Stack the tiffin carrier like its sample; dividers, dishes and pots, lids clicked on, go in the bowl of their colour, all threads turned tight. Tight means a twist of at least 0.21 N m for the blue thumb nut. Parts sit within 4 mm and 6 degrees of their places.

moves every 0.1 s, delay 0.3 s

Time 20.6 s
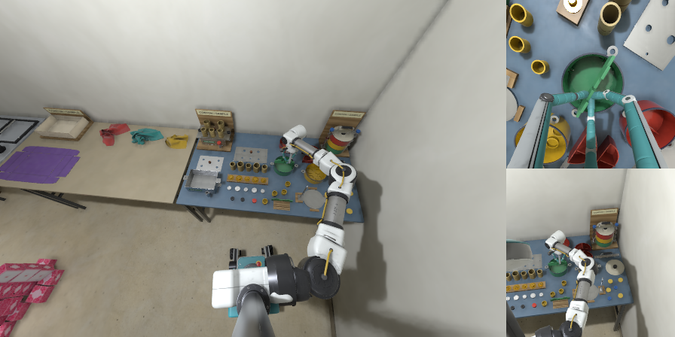C559 R560754418497600500511500599001t500490699i504503699m496503699e590657333 E496559

hold
hold
hold
hold
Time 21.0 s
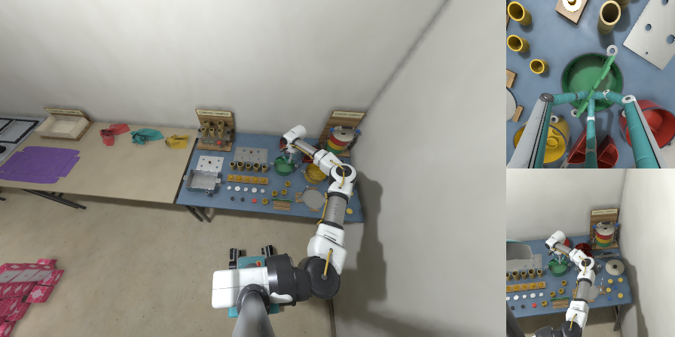C559 R560754419497600501511499599001t500490699i504503699m496503699e591657333 E496559

hold
R499499498500500503500
R500500498501500505500
R502502498501500506500
R501503498501500505500
R501504498501500503500
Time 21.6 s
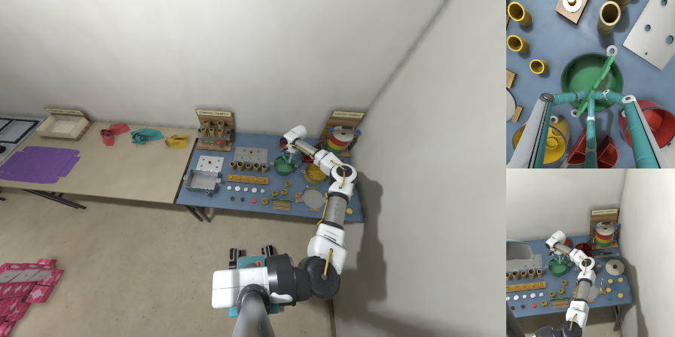C559 R560754418494600501511499599001t500490699i504503699m496503699e592657332 E496559

R501504498
R501504498
R501505498
R500507499
